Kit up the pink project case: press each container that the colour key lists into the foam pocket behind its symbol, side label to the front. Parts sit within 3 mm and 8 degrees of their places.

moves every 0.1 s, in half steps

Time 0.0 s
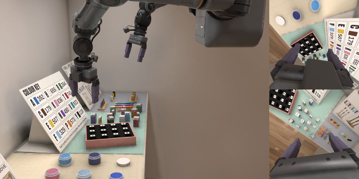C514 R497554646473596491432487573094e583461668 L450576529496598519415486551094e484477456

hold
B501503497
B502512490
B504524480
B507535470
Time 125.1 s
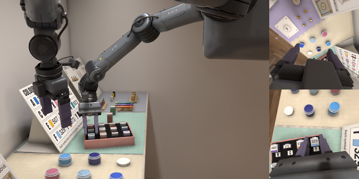C514 R453616537509584446401500484035e511508553 L443569448501598520432486572094e461471369

R517444517500500500513
R529444528
R540450536500500500527
R544460540
R543468539499500499540
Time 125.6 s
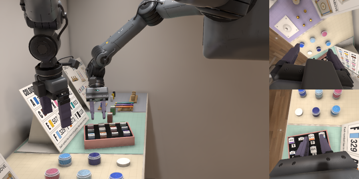C514 R461602545508584446401499484044e518492567 L443569448501598520432486572094e461471369

R539476535499500499531
R533482529500500500521
R522488521
R513494513
R507498504
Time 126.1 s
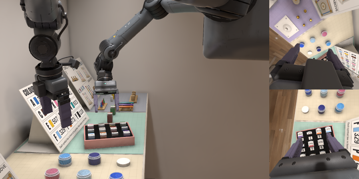C514 R469597552508584446401499484080e525486574 L443569448501598520432486572094e461471369

hold
R499500501
hold
hold
hold
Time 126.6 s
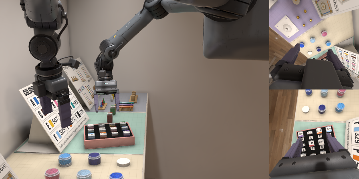C514 R469597552508584446401500484080e525486574 L443569448501598520432486572094e461471369

hold
hold
hold
hold
hold
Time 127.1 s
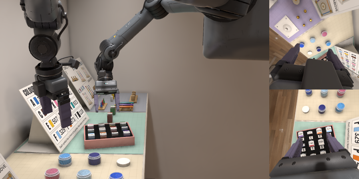C514 R469597552508584446401500484080e525486574 L443569448501598520432486572094e461471369

done
